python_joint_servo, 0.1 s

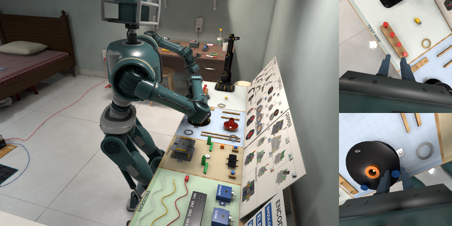R joints 63 2 -84 95 -117 97 121, 342 81 846, 1 -1 -100, -51 -86 0, 27. L joints 66 91 -76 130 -121 73 72, 388 404 935, 39 19 -90, 45 -89 1, 27. Torso joints 394. Base. Camera 188 -1161 1547, 1 87 -49, 100 0 2
right.servo_j([1.092, 0.027, -1.471, 1.661, -2.049, 1.694, 2.117])
right.gripper.move(0.027)
left.servo_j([1.149, 1.582, -1.330, 2.267, -2.108, 1.266, 1.262])
left.gripper.move(0.027)
torso.move(0.394)
base.move(0.000, 0.000, 0.000)

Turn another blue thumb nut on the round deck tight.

right.servo_j([1.094, 0.026, -1.470, 1.663, -2.048, 1.697, 2.120])
right.gripper.move(0.034)
